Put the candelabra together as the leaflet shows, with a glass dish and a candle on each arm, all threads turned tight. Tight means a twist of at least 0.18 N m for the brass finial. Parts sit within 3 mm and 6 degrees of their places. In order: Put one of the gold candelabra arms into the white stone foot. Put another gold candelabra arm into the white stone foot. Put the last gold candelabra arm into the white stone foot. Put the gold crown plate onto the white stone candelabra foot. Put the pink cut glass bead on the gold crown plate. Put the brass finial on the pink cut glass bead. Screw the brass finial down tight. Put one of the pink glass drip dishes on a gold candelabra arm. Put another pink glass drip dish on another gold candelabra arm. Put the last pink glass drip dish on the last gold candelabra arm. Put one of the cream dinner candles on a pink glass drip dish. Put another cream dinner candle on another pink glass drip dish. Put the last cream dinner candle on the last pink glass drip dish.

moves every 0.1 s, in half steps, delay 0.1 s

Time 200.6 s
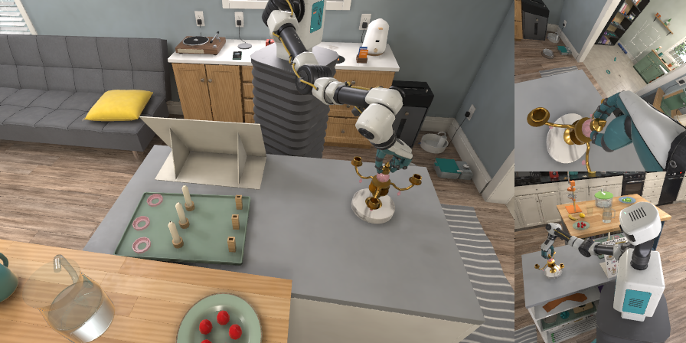C541 R593649419500600500597500525023t515527624i524566626m506566625r490541566l479539559e542606483

R499496504499566499500t500501500i500499500m500499500
R499496504500578500500t501506499i499497499m500498499r500500499
R499496504500592500500t501510497i499496498m500496497r500500497l500500498
R500498503500602500500t501511497i499494498m500494497l501500497
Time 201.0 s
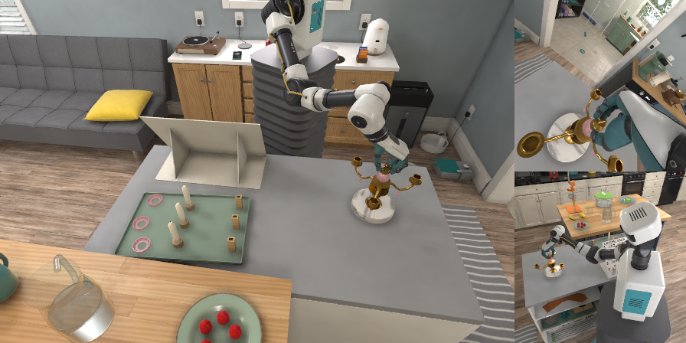C541 R593649419500600500597500476021t515529624i524565626m506566626r490541565l479539559e533621489

R500496503499602499500r500500497
R500496503500604500500t501510498i499493498m499493498r500500497l501501497
R500496503499604501500
R500496503499604501500r499500497l500500498
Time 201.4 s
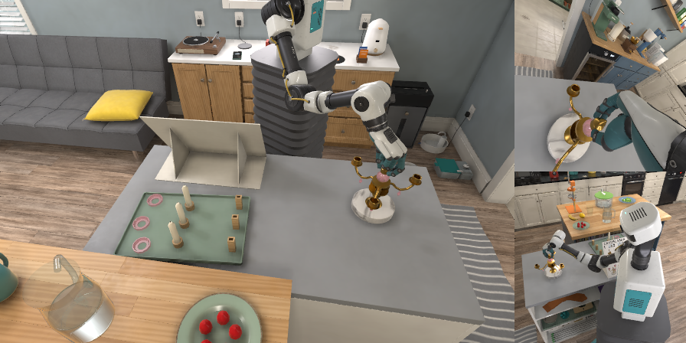C541 R593649419501600501558500418020t515530624i524564625m506565625r491540562l480539556e536631499

R499496501499602501500m500494498r499500497l500500498
R499496501499602501500
R497496503500602503500r500501497l500501498
R497494503500604503500
